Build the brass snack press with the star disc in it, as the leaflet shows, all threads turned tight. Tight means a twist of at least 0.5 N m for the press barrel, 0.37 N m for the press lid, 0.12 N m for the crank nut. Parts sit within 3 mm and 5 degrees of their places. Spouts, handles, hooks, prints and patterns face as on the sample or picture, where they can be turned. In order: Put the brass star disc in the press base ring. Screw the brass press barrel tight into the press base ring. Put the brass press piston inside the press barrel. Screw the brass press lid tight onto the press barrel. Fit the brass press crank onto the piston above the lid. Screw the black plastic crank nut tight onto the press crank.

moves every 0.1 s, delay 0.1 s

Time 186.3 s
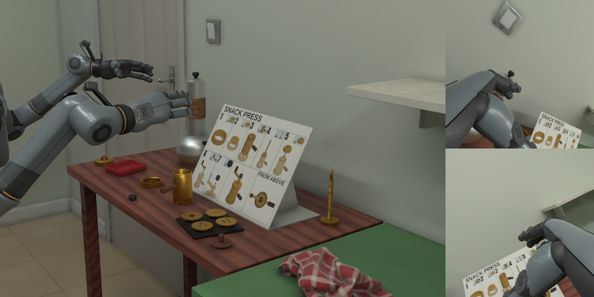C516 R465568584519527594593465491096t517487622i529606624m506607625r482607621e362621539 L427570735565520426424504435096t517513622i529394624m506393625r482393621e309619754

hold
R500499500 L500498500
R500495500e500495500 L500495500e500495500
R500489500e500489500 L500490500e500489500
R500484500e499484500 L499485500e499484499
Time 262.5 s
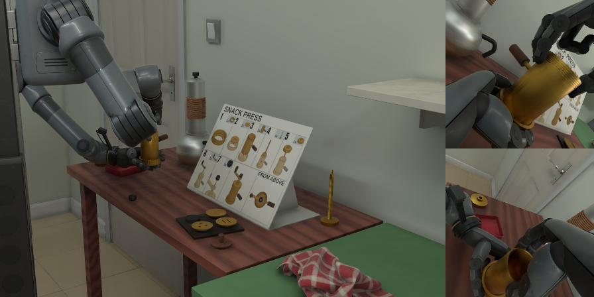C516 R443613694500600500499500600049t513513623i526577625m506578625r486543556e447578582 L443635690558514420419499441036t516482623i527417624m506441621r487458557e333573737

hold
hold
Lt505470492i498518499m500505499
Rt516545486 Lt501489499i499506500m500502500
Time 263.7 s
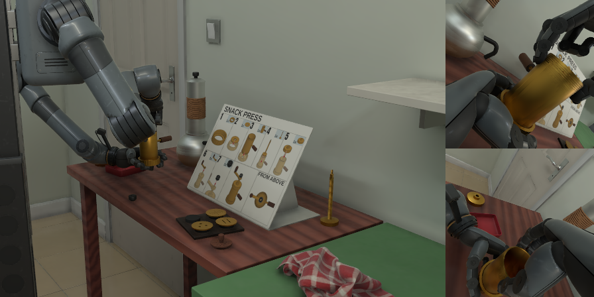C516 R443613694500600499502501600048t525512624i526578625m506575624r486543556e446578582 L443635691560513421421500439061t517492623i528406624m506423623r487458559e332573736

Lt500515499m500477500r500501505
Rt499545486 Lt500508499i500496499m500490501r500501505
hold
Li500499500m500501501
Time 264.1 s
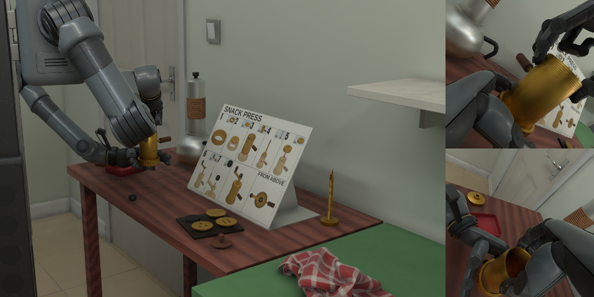C516 R443613694500600499502501600049t521512624i526578625m506577625r486543556e446578582 L443635691560514421421500439096t517510623i529394623m506395624r487459566e332573736

Rt501544486m500480493
Li500501501
Li500503501
hold
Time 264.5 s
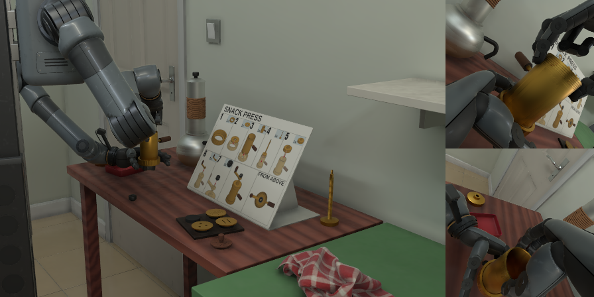C516 R443613694500600499502501600049t519512624i526578625m506577625r486543556e446578582 L443635691560514421421500439096t517510623i529395624m506396625r487459566e332573735

Rt502544486i498477495
hold
hold
hold
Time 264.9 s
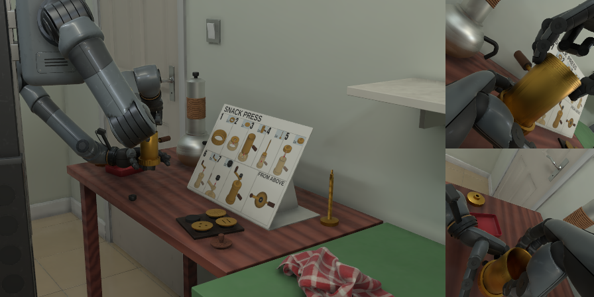C516 R443613694500600499502501600049t517512624i526578625m506578625r486543556e446578582 L443635691560514421421500439096t517510623i529396624m506396625r487459566e332573736

hold
hold
L499500500
L496499504
L494499509
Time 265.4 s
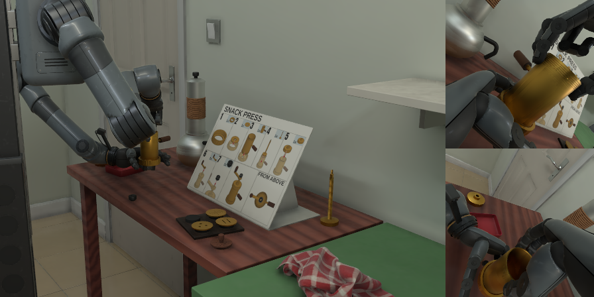C516 R443613694500600499502501600049t517512624i526578625m506578625r486543556e446578582 L442635691560514421421500439096t517510623i529396624m506396625r487459566e332573736

L493499512
L492500511
L495500507
hold
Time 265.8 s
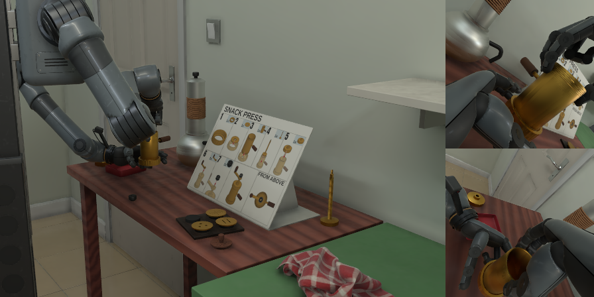C516 R443613694500600499502501600049t517512624i526578625m506578625r486543556e446578582 L440634696560514421421500439096t517510623i529396624m506396625r487459566e331570739

hold
hold
R500499500500509500500 Lt500496501i500504501
R500499500500519500500 Lt500491502m500502500
R499498500500529500500 Lt500497501
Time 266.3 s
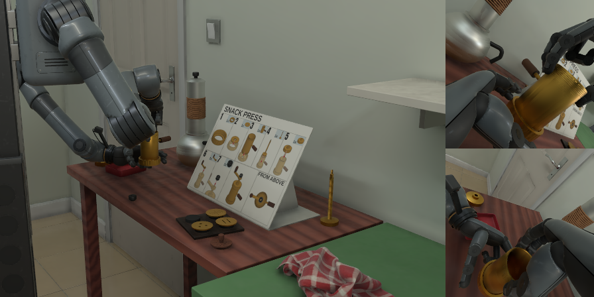C516 R443613694500600499507501600049t517512624i526578625m506578625r486543556e445579583 L440634696560514421421500439096t517509623i529397624m506396625r487459566e331570739

R499498499500534499500 Lt500497501m500501500
R499498499500531499500 Lt500502500m500503500
R499499500500525499500
R500502500500516500500 L500501500501500501500
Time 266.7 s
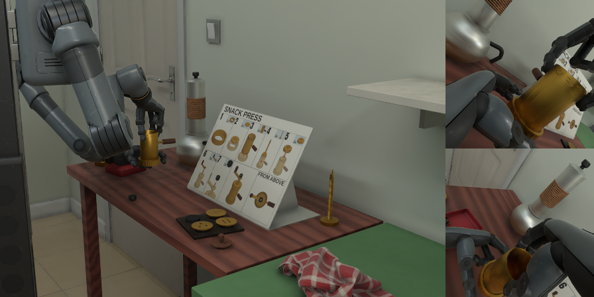C516 R443613694500600498548501588049t516512624i526578625m506578625r486543556e431586586 L440634696560514421421500439090t517505624i528400625m506398625r487459566e331570739

R501506500500509500500 L501503499503500502500
R501514499500509499500 L501505499506500504500
R501520499499513499500 L502508498509500507500
R500524499499516499500 L503511498511500508500
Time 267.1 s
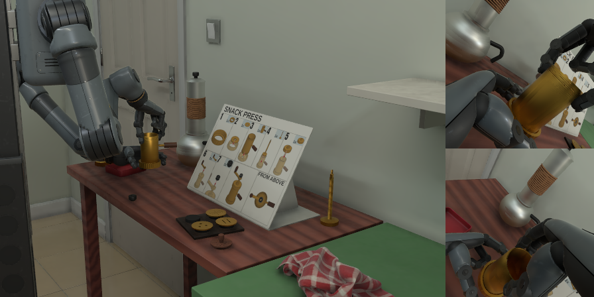C516 R443618694501600498567501575049t516512624i526578625m506578625r486543556e423589589 L440637696559521422421500439090t517506624i528400625m506400625r487459566e329570736

R500525500500516499500 L503512498512500509500
R501523500500513499500 L503511498511500509500
R501517499500510499500 L502509498509500507500
R501512499 L502507499507500505500
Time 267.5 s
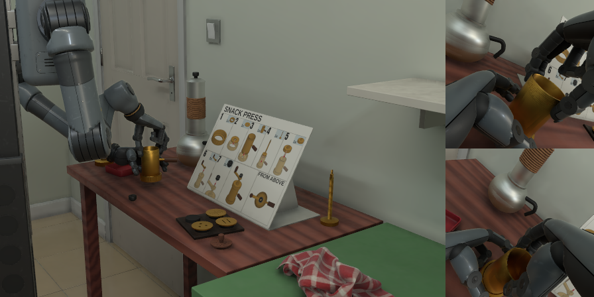C516 R443628694501600497580501560049t516512624i526578625m506578625r486543556e418591591 L441641695556539427421499439090t517506624i528400625m506400625r487459566e325572727

R500508500500502500500 L501504499505500503500
R500504500 L500502500
hold
L500500500
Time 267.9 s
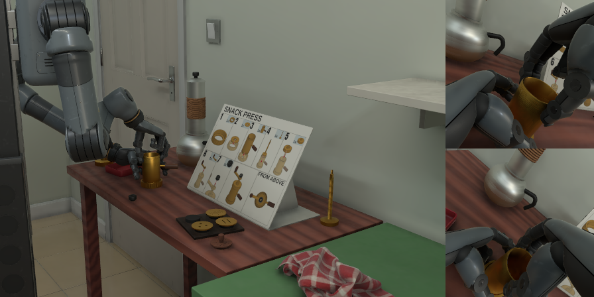C516 R443632693501600497583500556049t516512624i526578625m506578625r486543556e416591591 L442644695554547430420500439090t517506624i528400625m506400625r487459566e324573721

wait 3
R500501499t502523496i499488498m500488497
Rt500499500i500499500m500499500
Ri500501500m500501500
Rt500499500i500502500m500501500
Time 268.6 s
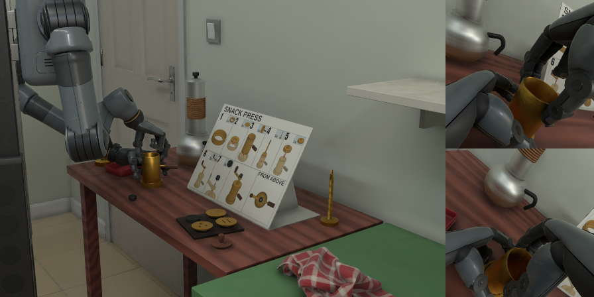C516 R443632693501600497583500556051t516511624i526578625m506578625r486543556e416591591 L442644695554547430421500439090t517506624i528400625m506400625r487459566e324573721

Rt500499500i500502500m500502500
Rt500498500i500502500m500502500
Rt500494500i501508500m500508500r500499504
Rt501491500i501513500m500512500r500499505
Rt501490500i501513500m500513500r500499505
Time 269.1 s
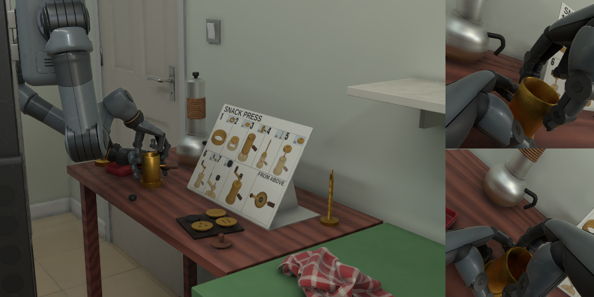C516 R443632693501600497583500556060t516507624i527583625m506583625r487542557e416591591 L442644695554547430421500439090t517506624i528400625m506400625r487459566e324573721

Rt501494500i501507500m500507500r500499505
Rt500498500i500501500r500499505
hold
Rt500501500
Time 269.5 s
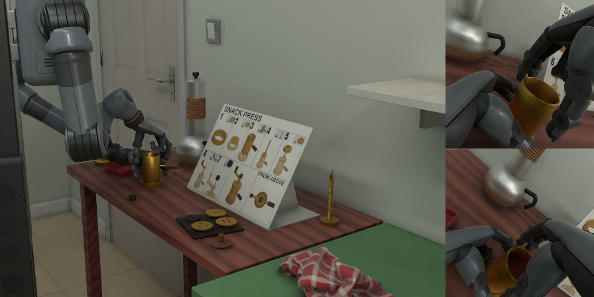C516 R443632693501600497583500556081t517498624i528595625m506595625r487541565e416591591 L442644695554547430421500439090t517506624i528400625m506400625r487459566e324573721

hold
R500499501
R500497501
R500496500e504499500
R500495500
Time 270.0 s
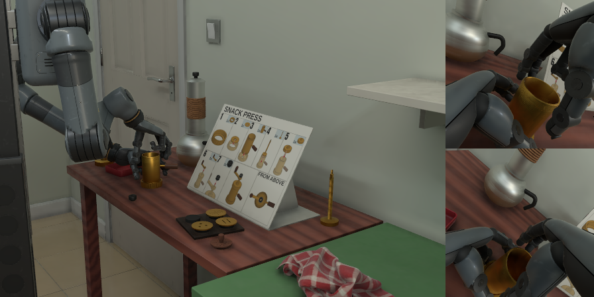C516 R443632693501600497583500556079t517499624i528594625m506595625r487541566e416591591 L442644695554547430421500439090t517506624i528400625m506400625r487459566e324573721

R500492499
R500488500
R500479500
R502466499
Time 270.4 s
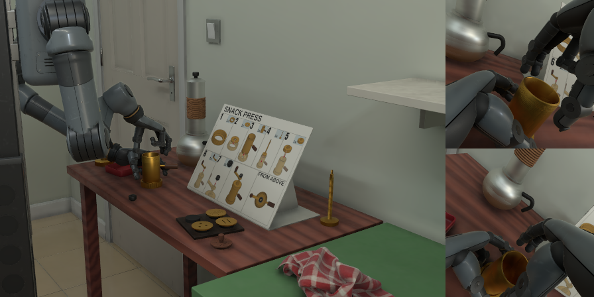C516 R443626693501600497583500556079t517499624i528594625m506595625r487541566e417591592 L442644695554547430421500439090t517506624i528400625m506400625r487459566e324573721

R510459493
R523460485500499499500e513498496
R533466479e517496488
R539473475500499499500 L500500500500500501500
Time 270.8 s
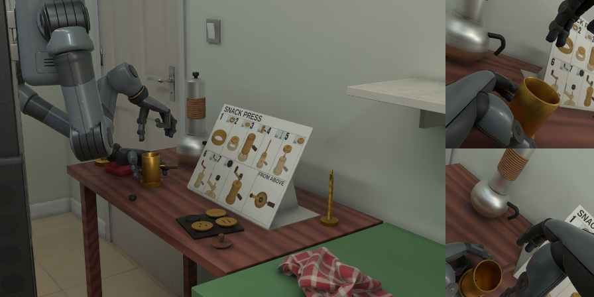C516 R450611689502600498582500557079t517499624i528594625m506595625r487541566e419590592 L441644695554547430421500439090t517506624i528400625m506400625r487459566e324573721

R541477473501499499500
R542478473501498498500 L500500500
R542478473
R542479473500499499500
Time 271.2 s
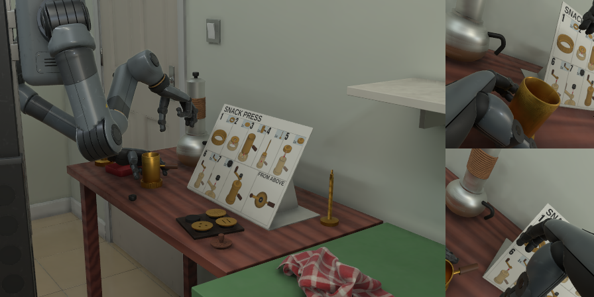C516 R468601678504600499581498559079t517499624i528594625m506595625r487541566e426588584 L441644695553547430421499439090t517506624i528400625m506400625r487459566e324573720

R542479473500499498500
R542479473500499498500
R542479473501499498500e516488484
R542481473501499498500
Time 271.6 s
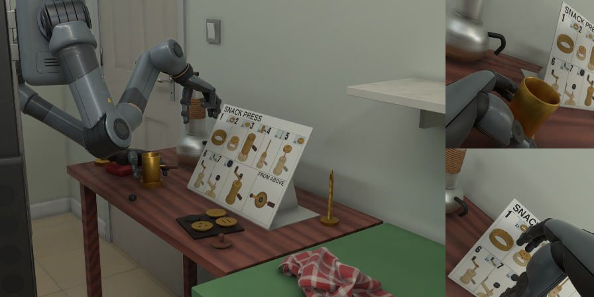C516 R486591666505600500580496560079t517499624i528594625m506595625r487541566e432584578 L442644695553547430421499439090t517506624i528400625m506400625r487459566e324573720

R543482472501499498500
R544483472500499499500
R544485472500498498500
R544486472501498498500
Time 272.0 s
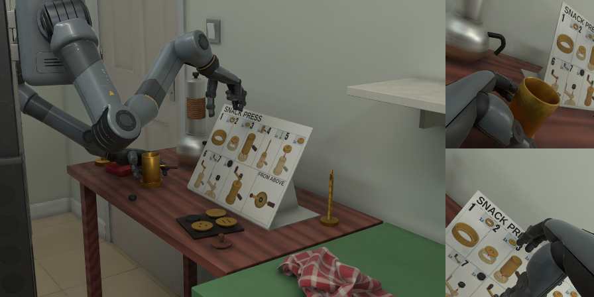C516 R507583653507600501578493562079t517499624i528594625m506595625r487541566e440577571 L442644695553547430421499439090t517506624i528400625m506400625r487459566e324573720

R544489472501499498500
R545490472501499498500
R546493471501498498500
R546495471501498497500
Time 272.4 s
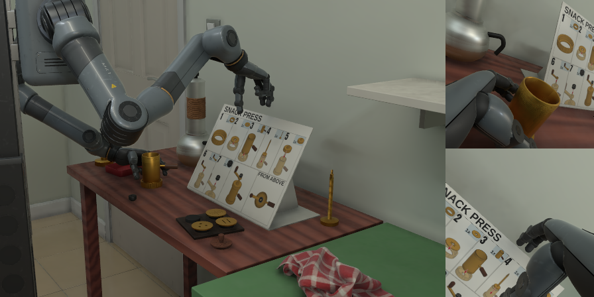C516 R524579642509600503577491563079t517499624i528594625m506595625r487541566e444573568 L441644695553547430421499439090t517506624i528400625m506400625r487459566e324573720

R546499471
R546502472500499497500
R546505472501498497500
R545508472501498497500
